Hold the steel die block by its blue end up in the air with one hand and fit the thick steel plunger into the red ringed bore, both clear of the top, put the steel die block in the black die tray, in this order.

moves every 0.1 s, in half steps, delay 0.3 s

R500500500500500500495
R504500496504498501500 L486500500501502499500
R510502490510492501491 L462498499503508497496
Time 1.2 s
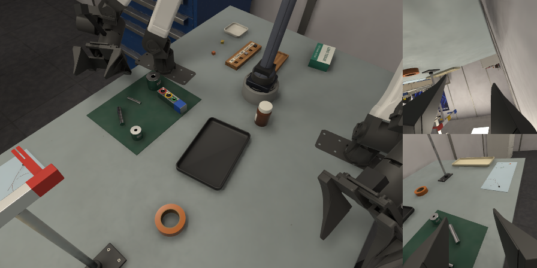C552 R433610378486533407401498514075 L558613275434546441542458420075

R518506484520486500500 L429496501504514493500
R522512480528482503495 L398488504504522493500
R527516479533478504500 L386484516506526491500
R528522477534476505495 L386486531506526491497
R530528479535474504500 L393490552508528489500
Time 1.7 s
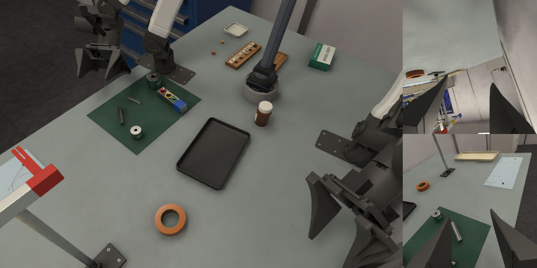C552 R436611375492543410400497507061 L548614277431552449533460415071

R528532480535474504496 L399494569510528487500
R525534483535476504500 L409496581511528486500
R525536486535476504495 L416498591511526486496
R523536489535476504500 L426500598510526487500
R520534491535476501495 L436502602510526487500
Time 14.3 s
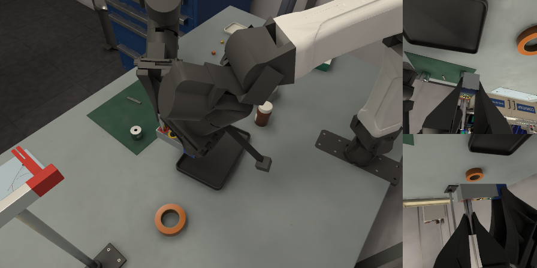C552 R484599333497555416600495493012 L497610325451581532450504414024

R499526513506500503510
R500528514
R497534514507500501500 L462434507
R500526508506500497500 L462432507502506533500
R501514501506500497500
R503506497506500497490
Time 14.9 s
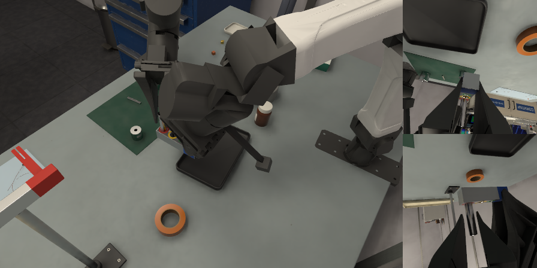C552 R484602334497556417600495493022 L497610325451581532450504414024

R500508497504500501500
R501510496501500504500 L466440509503506528500
R501496490496500501500 L469446512503508525500
R500484486490500499500 L473452513503508523500
R500484486490500496500 L473452510504506521500
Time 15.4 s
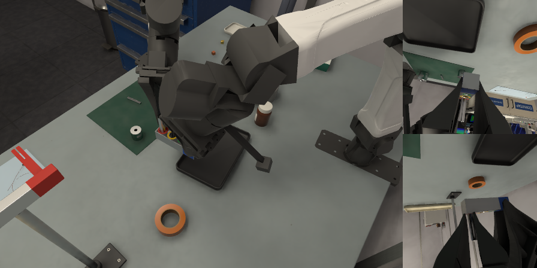C552 R484604335497558419600495493012 L497609325450581531450503413024

R501484487 L473452510
hold
hold
R501486490493500499520
L473452513
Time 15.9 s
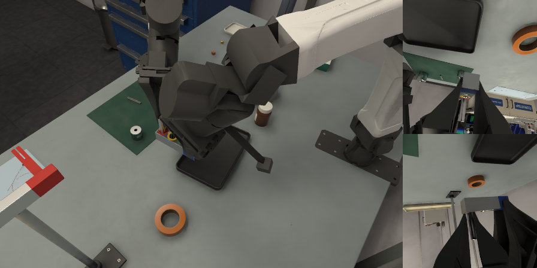C552 R484603334497557418600495493012 L497609324451581531450503413024

hold
hold
R501488501493500499503
R502492521497500497500
R495494545499504493504
R489498565500508486500
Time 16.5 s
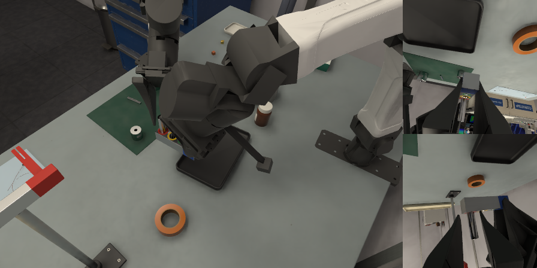C552 R484603334497557418600495493035 L497609324451581531450503413024

R481502574500512477503 L475452514503502523500
R471506570500516469500 L476450516502492524500
R462508564500518463504 L480450523502480524500
R458510560500520460500 L485450533502472524500
R457510553500518463504 L488450541502468524500
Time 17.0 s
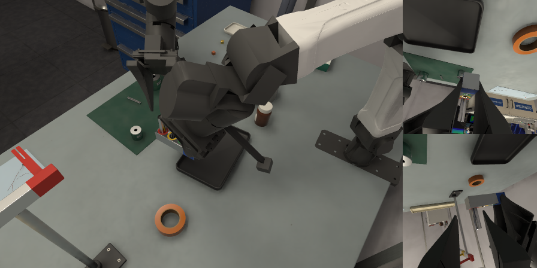C552 R481601345499555416598484488042 L497609325450581530451503413024

R457510544501514467500 L488450541502466524500
R468510533501510476500 L488452538502464524500
R483508520 L486452537503462525500
L485454535503462525500
L485454533503462525500
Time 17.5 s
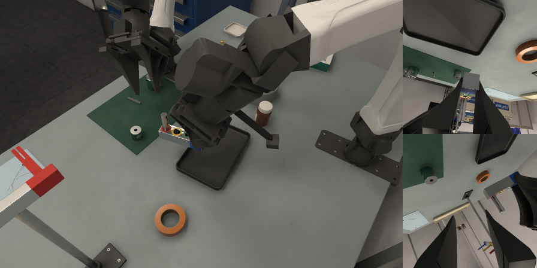C552 R471601356502553415588458476050 L500609332444581516476503403024

L482454530503462525500
L480454528503460525500
L479458527503460525500
L479462524503460525500
L480466520503460525500
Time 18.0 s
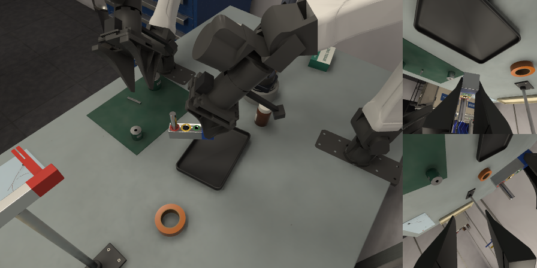C552 R469601358502553415586456474050 L505611338443582498508503400024

L479468519502460524500
L480470517502460521500
L483474514502460521500
L486482511502458518500
L486488509500458517500
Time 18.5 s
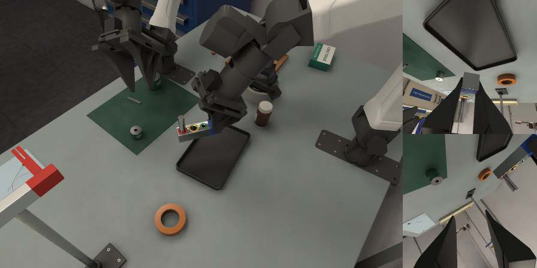C552 R469601358502553415586456474050 L508613343446582481539504408024

L487494507499458513500
L486496509499458513500
L483490509499458513500
L476484507496458516500
L473482504494458517500
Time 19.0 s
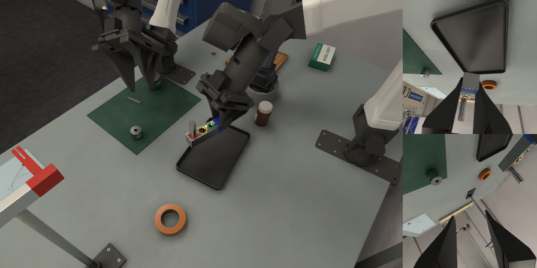C552 R469601358502553415586456474050 L512617346455582465566504425024

L476484502494460517500
L480492497494464514500
L484502493494474511500
L486504492493484510500
L483492492492492511500
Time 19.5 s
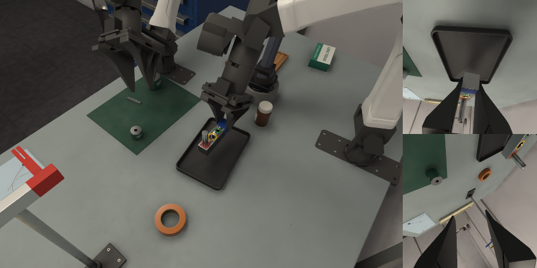C552 R469601358502553415586456474050 L514621349469583454586503449024

L484486490
hold
hold
L479490487489498517500
L474496486489498523500
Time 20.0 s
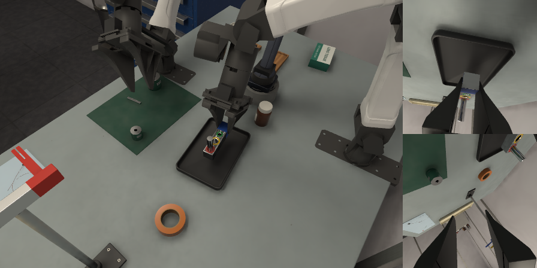C552 R469601358502553415586456474050 L514624349473584452590504457024

L476508487487498524500
L479512487489498523500
L480508489
L480502489490498516500
L483500492493498510500
L489502494494498506500
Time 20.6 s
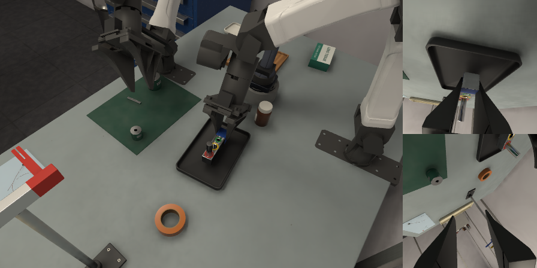C552 R469601358502553415586456474050 L514631348469581450590508457024

L493506499496498504500
L496506501499500501522
L497508500
hold
hold
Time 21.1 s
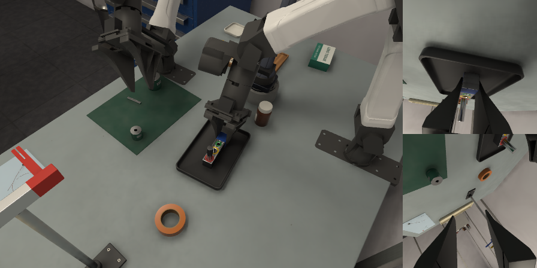C552 R469601358502553415586456474050 L514633348469581450590508457024

hold
L499508501497500500500
hold
hold
hold
L497488503499500501504
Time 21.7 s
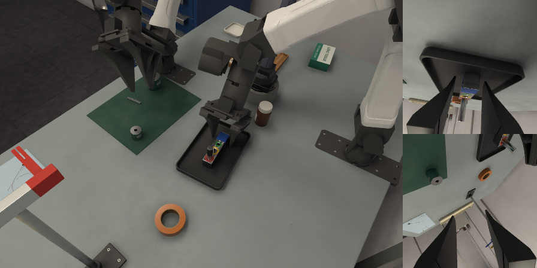C552 R469601358502553415586456474050 L514634349469581450590508457046

L499470504499500501507
L500438508
L502406513499500504504
L502390518
L504394524500500506503
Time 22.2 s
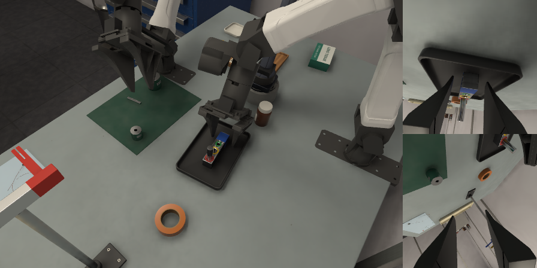C552 R469601358502553415586456474050 L515632349470581449590506457053

L509410525
L511426523
L510448515
L504468507
hold
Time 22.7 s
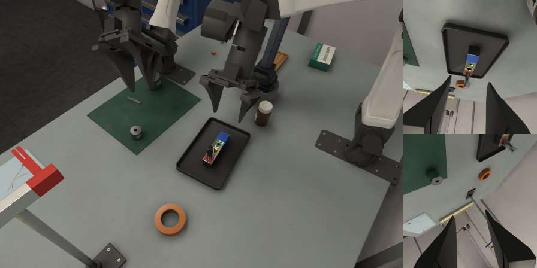C552 R469601358502553415586456474050 L516612353470581449590506456060

hold
hold
hold
hold
hold
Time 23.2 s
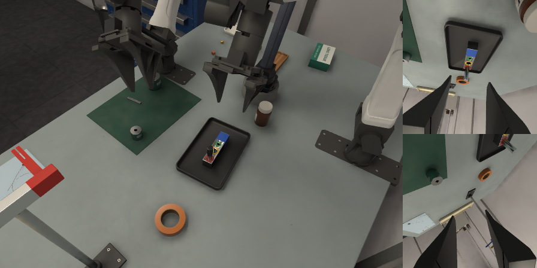C552 R469601358502553415586456474050 L518609355470581449590505456060

hold
hold
hold
hold
hold
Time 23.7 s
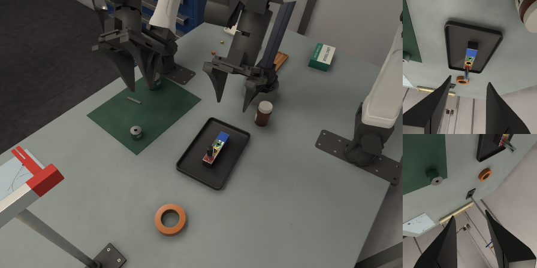C552 R469601358502553415586456474050 L518609355470581449590505456060

hold
hold
hold
hold
hold
hold
hold
hold
hold
hold
hold
hold
hold
hold
hold
hold
hold
hold
hold
hold
hold
hold
hold
L497484500500498506500
hold
hold
L499486501
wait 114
done
